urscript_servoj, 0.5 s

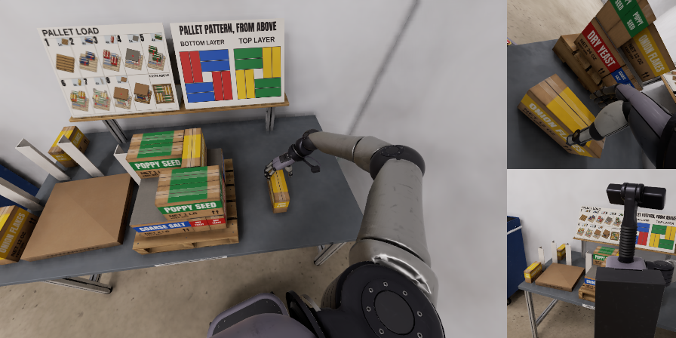R joints 86 59 58 66 -31 -53 -97, 500 -301 137, 0 0 -100, 27 96 0, 75, tips 13 -5 105, 17 83 105, 3 83 105, -11 83 102. Torso joints 782. Base. Head -23 53. Camera 120 -32 787, 56 -23 -80, -39 -92 0
servoj([1.4964, 1.0213, 1.0169, 1.1510, -0.5426, -0.9208, -1.6990])
rq_move(19)
set_thumb([0.013, -0.005, 0.105])
set_index([0.017, 0.083, 0.105])
set_middle([0.003, 0.083, 0.105])
set_ring([-0.011, 0.083, 0.102])
set_torso([0.782])
set_base([0.000, 0.000, 0.0000])
set_head([-0.4005, 0.9208])

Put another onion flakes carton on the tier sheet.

servoj([1.4923, 1.0139, 1.0192, 1.1389, -0.5390, -0.9221, -1.7020])
rq_move(17)
set_base([0.000, 0.000, 0.0004])
